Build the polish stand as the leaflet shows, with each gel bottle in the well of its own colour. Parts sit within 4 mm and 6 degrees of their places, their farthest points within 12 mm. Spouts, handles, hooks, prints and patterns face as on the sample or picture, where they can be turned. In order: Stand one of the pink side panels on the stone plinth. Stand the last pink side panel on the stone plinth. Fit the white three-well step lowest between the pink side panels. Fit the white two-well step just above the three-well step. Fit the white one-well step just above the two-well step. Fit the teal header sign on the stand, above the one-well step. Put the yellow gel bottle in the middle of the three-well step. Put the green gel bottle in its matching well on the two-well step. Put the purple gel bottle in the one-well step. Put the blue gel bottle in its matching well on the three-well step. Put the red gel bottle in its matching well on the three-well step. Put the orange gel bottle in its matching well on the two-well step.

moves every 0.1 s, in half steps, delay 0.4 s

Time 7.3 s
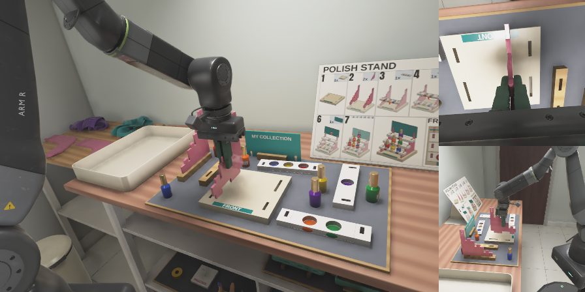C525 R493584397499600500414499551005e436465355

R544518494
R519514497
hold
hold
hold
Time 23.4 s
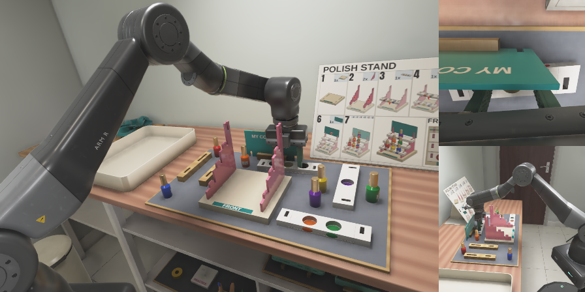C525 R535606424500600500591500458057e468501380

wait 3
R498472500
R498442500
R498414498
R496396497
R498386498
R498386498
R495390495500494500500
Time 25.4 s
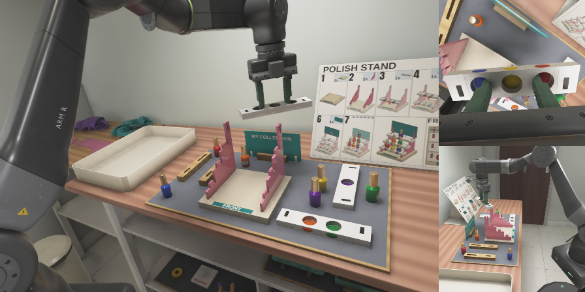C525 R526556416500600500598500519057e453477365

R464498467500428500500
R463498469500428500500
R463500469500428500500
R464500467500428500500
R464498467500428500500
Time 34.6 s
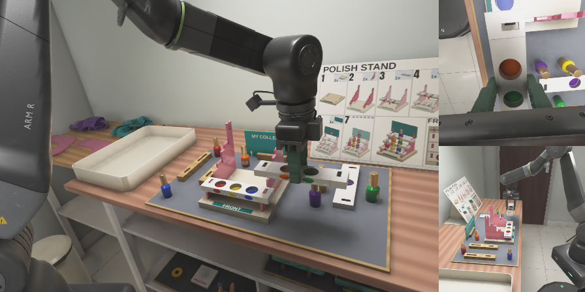C525 R527577369500600500550500587042e453468344

R432506566
R453522542
R476532518
R491524504
hold
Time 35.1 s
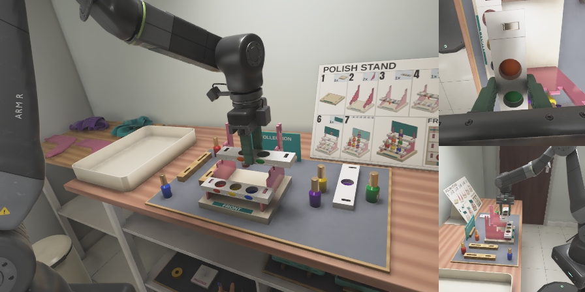C525 R506575390501600500550500587042e440464350

hold
hold
R502504502
R505512507
R503516505
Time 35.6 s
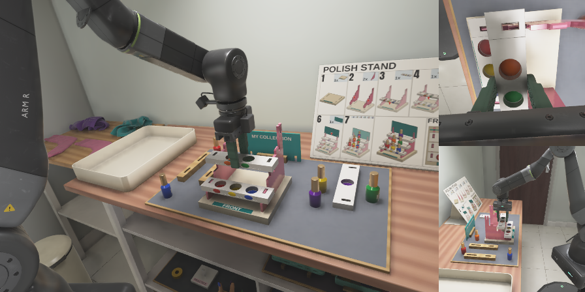C525 R500581396500600500550500587042e439465354

R498516500
R496520499
R494522501
R494516501
hold
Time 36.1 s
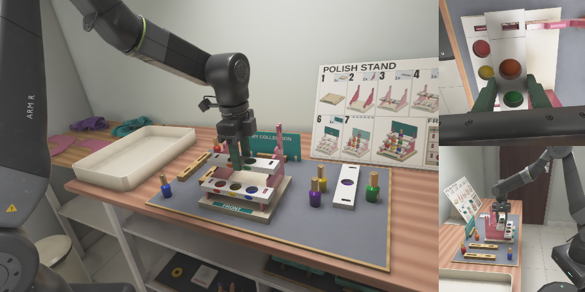C525 R501584397500600500550500587042e441467355

hold
R496500499500500500512
R496498499
hold
hold
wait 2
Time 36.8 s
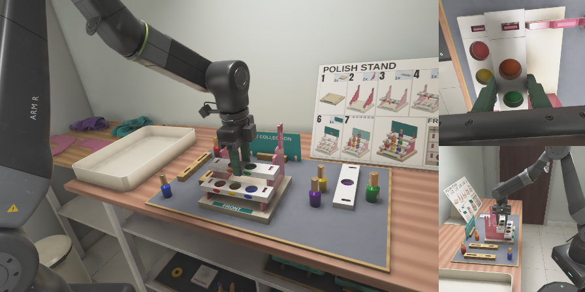C525 R500587397500600500550500587042e442468357

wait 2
R498474500
R500446498500502500500
R505422495500506500500
R514410489500512500500
R541424475500530500500
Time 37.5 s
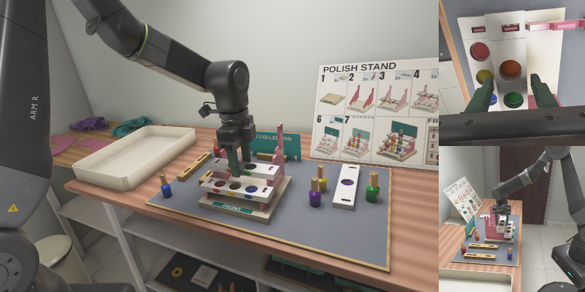C525 R500587397500600500550500587054e442468357

R570454464500550500504
R590486464500562500500
R598508468500566500500
R600518476500568500500
R601520485500570500500
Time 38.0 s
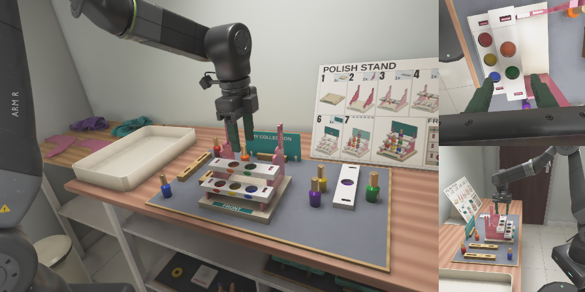C525 R505568394500600500560500580054e438463349

R601520495500570500500
R601520503500570498500
R599520513498568498500
R596524520498566498500
R585542524500560498500
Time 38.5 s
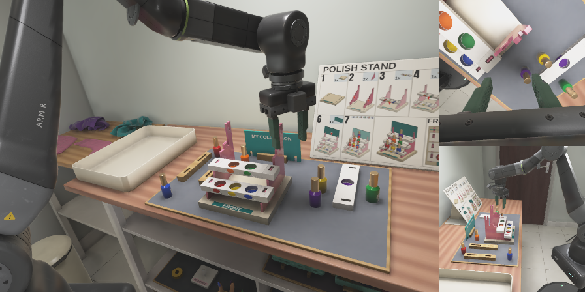C525 R532569387499600500596501528058e455472352

R571562524500550498500
R547580519500532498500
R522590510502516498500
R506576503
R500554500
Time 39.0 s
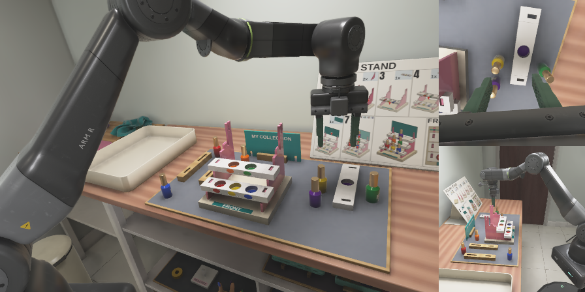C525 R559577391500600500594500466058e476492359

R498526500
R496508499500500500500
hold
hold
R498514498
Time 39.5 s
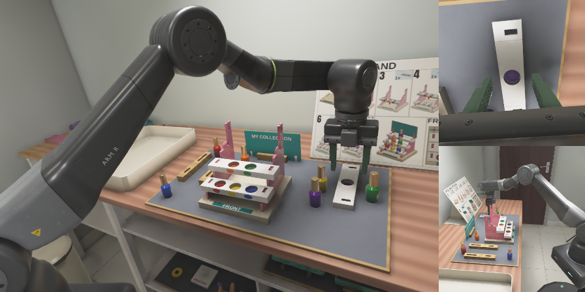C525 R566598394500600500587500451058e485506364

R498530498
R498536498
R498530498
R498516498
hold
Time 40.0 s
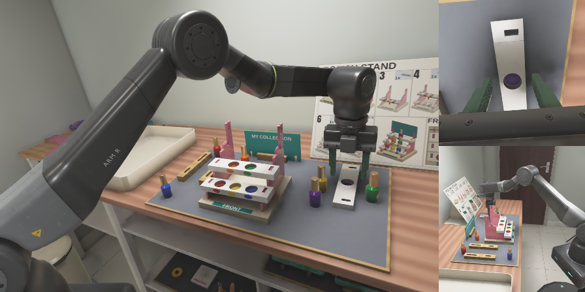C525 R566601394500600500587500451058e485507364

hold
R498498500500500500460
R498498500500500500460
R496498499500500500460
R496498497
R498498498
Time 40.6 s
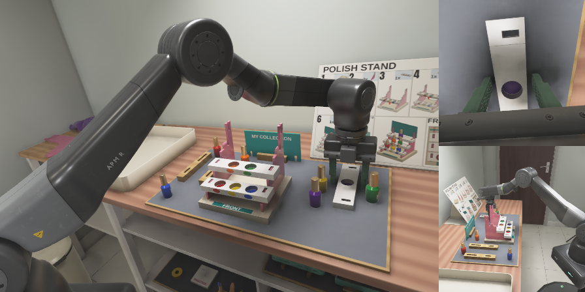C525 R566607394500600500587500451058e487510365

hold
R498498500500500498460
R498498500500500498490
R498498500500500500490
R498498498500500500490
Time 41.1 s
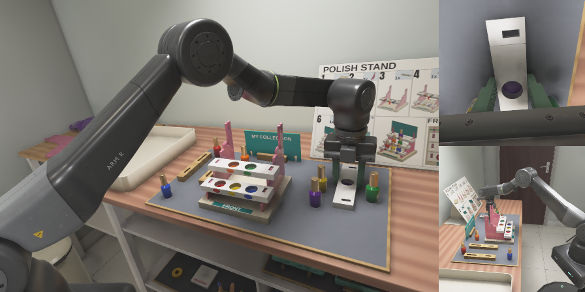C525 R566607394500600500587500451042e487510365

R498498498
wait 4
R498472500
R498444500
R498412498
R496396497
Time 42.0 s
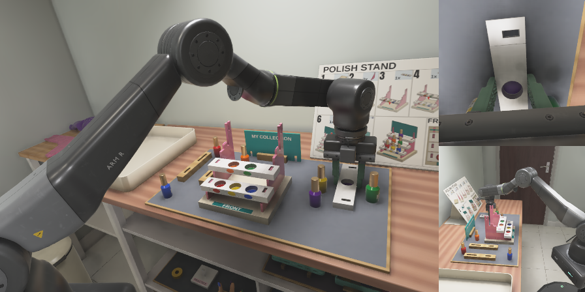C525 R566607394500600500587500451042e486510365

R496386499
R492388500500496500500
R475394503500482500500
R452404507500466500500
R426424512500450500500
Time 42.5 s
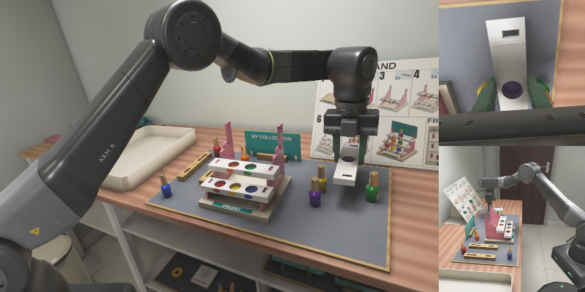C525 R566587394500600500587500451042e483502363

R408446515500436500500
R401458520500430500500
R399464519500428502500
R397468517500428502500
R397466517500428500500
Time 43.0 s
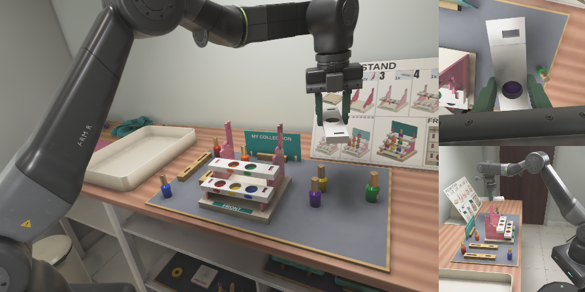C525 R554563396501600500598499480042e472488360

R397466519500428500500
R399472519500428502500
R403494518500430502500
R411522516500438500500
R441560511500460500500
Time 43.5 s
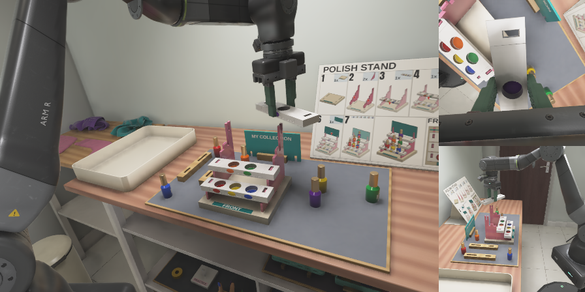C525 R526553402501600500588499548042e451471356

R471586505500480500500
R490582500
R496558499
R498528498
hold
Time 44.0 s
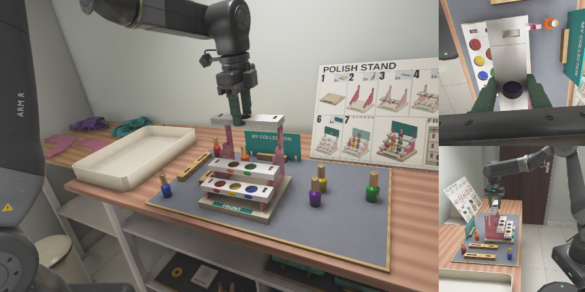C525 R505561406500600500552500585042e437464353

R498496498500500500500
hold
R498498500
R500504502
R501510506
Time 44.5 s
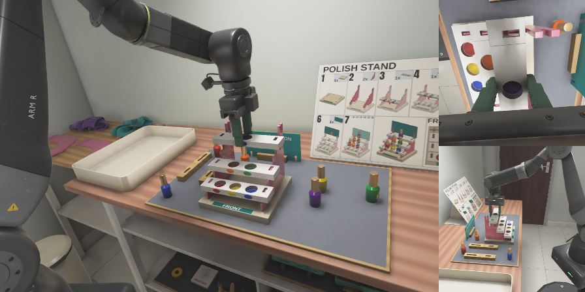C525 R504572407500600500551500586042e440467357

R501514504
R500516500
R496518499
R494520499
R494514501
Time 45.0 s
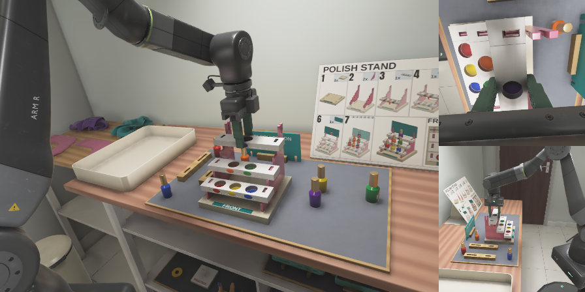C525 R505574408500600500550500586042e441468358

hold
hold
hold
R496500499500500500512
R496498499
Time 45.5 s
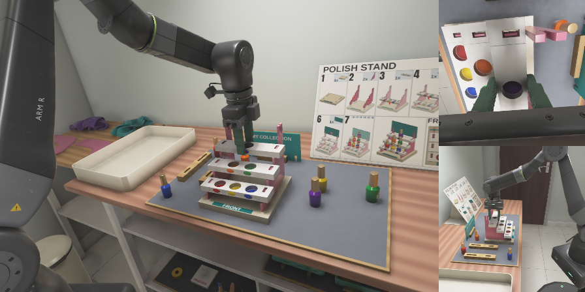C525 R504578408500600500551500586042e442469360

hold
hold
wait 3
R498498498
hold
hold
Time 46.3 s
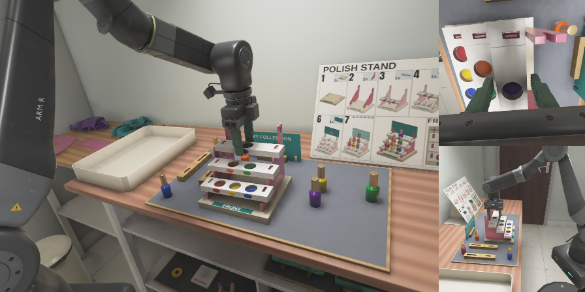C525 R504578408500600500550500586054e442469360

R498474498
R500448502
R509428516
R522426535500500500475
R536462558
R547506576
R553534583
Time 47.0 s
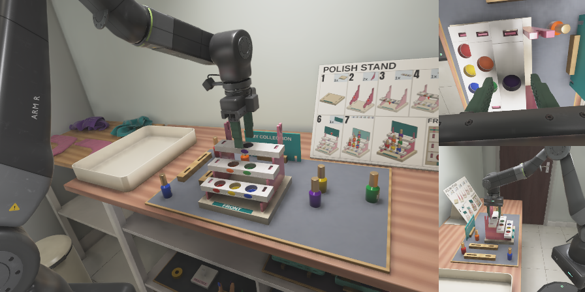C525 R505571409500600500550500586054e441468358

R554540582
R550540579502500498500
R547540576
R532540555
R519536530
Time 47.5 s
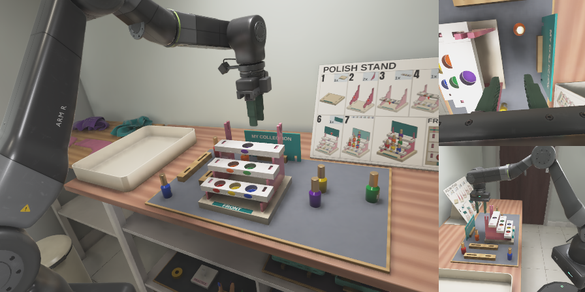C525 R517568427499600499551501586029e448477369

R506518511
hold
R498498498
hold
hold
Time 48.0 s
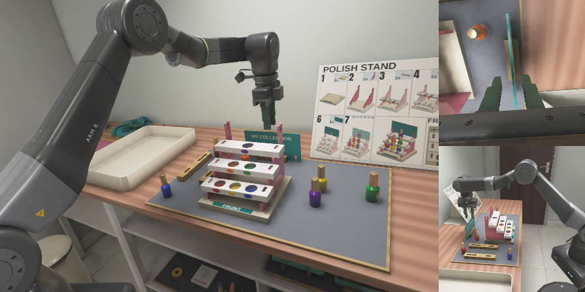C525 R527579442500600500551501586029e459495383

hold
R498518500
R498538500
R498546500
R496538497
R496520497
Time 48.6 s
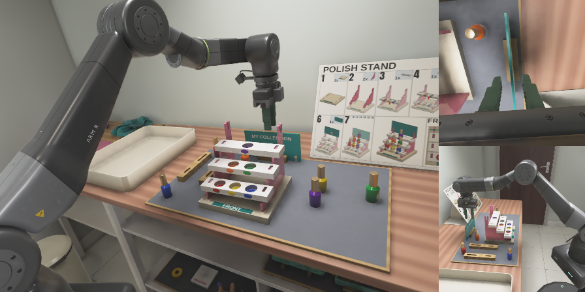C525 R527579442500600500551500586029e459496383

R498506498
hold
R498498498500500500470
hold
hold
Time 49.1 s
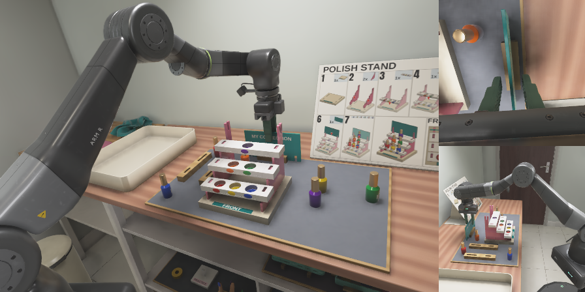C525 R527589442500600500551500586029e460499385

hold
hold
hold
hold
hold
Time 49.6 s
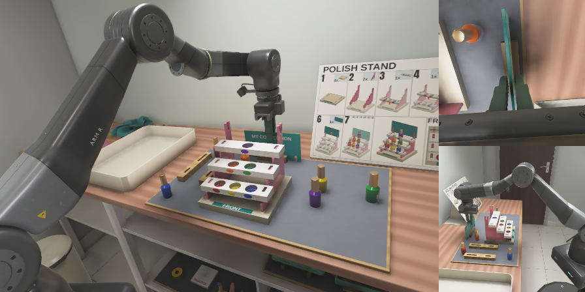C525 R527589442500600500551500586003e460499385

R498480500
R498458500
R498430498
R496412497
R492400488
R488396479
R479402461
R468414445
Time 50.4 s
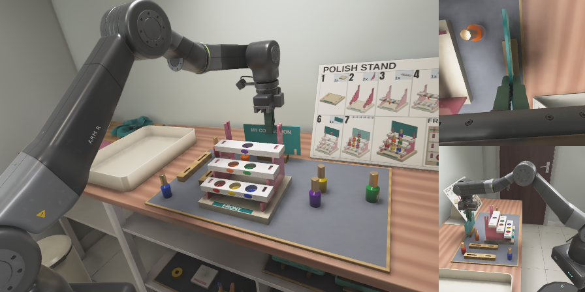C525 R527581442500600500550500586003e459497384

R460426433
R457434427
R456440422
R457446425
R468476445
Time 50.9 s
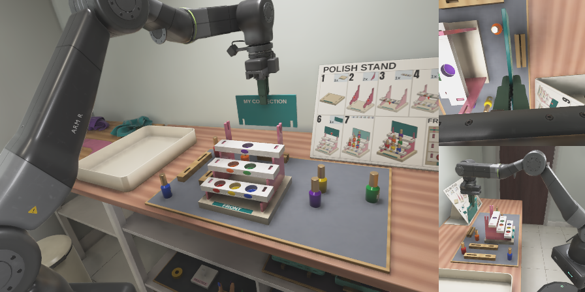C525 R522555435500600500551500586003e452483374

R480506466
R490514486
hold
hold
hold
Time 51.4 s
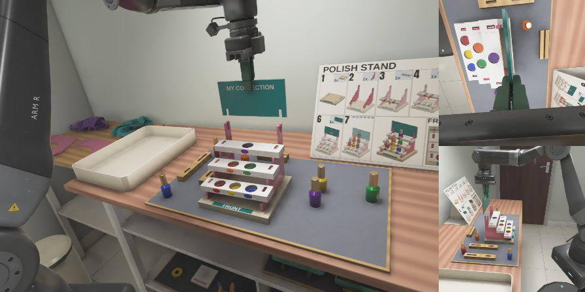C525 R512542416500600500551499586003e441468358

R496498497
R496502497
R498506498
R498508500
R496508499
R496508497
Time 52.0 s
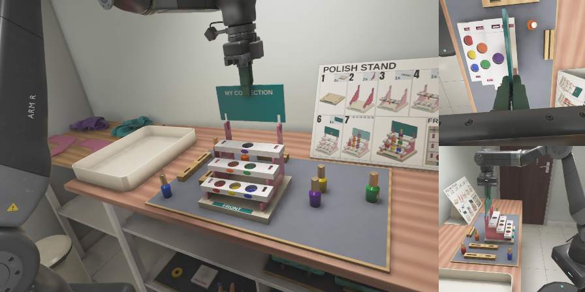C525 R511544414500600500551500586003e440467357

R496510497
R498512498
R498512498
R496512497
R496512499
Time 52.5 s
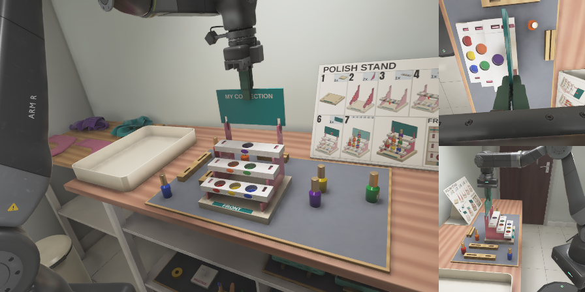C525 R511546414500600500551500586003e440467357

R496512499
R498512500
R498512500
R496512499
R496512499
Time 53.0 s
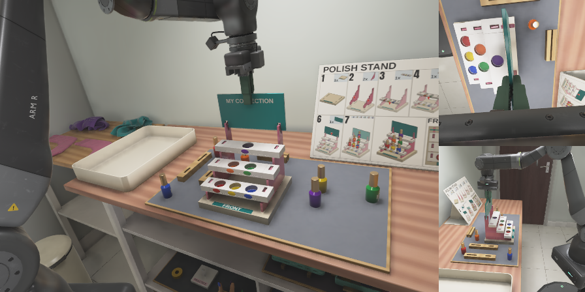C525 R511549414500600500551500586003e441467357

R498498500
hold
R496496499
hold
hold
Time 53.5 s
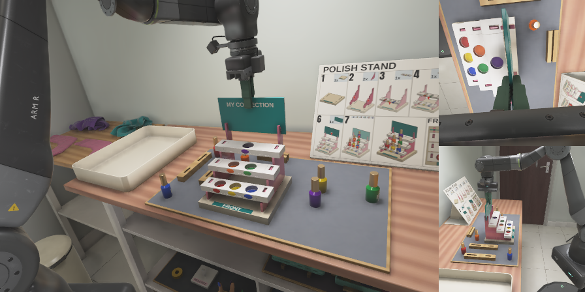C525 R511552414500600500551500586003e441468358

hold
R498488500
R498480500
R498482498
R498490498
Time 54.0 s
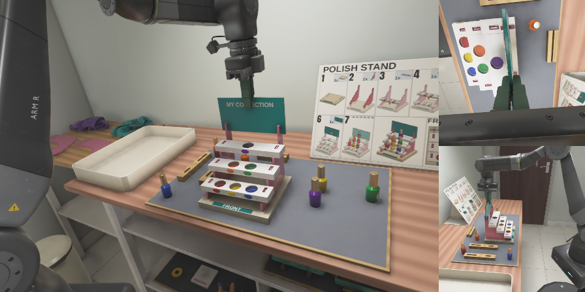C525 R511551414500600500550500586003e441468358

hold
hold
hold
R496498499499500496500
R496500499496500491500
